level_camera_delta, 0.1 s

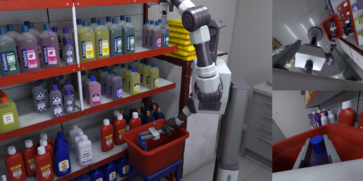R 29 1065 1672, -95 5 -32, -32 0 95, 37. L 146 225 1397, 0 100 0, 14 0 99, 104. Camera 1915, 0 38 92, 100 0 0

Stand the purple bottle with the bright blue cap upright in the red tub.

R500505500500500500463 L501500499
